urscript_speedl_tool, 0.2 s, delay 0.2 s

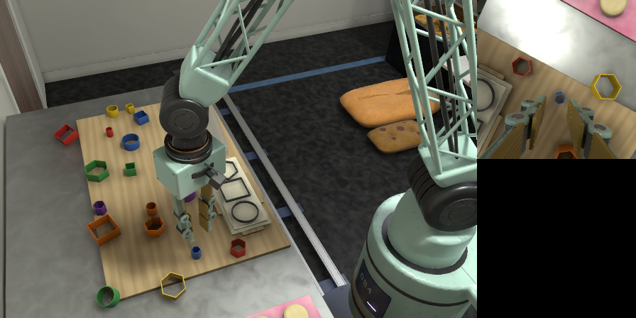R -86 800 629, 1 100 1, -75 1 -66, 36. Base. Camera 925, 1 68 73, 100 -1 0

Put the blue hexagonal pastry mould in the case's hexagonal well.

speedl(in_tool([-0.001, 0.002, 0.041, 0.01, 0.00, 0.03]), a=5)
rq_move(203)
set_base([0.000, 0.000, 0.00])
